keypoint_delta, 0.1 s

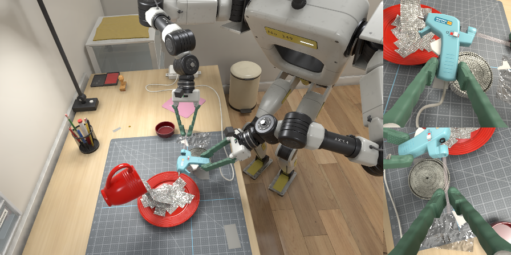R -56 727 704, -4 83 -55, -100 0 7, 4. L 14 752 583, -80 60 0, -2 -2 100, 32. Camera 837, -4 70 71, 100 5 0

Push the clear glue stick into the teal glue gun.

R500500493495500501504500501 L500500500501500469499499532
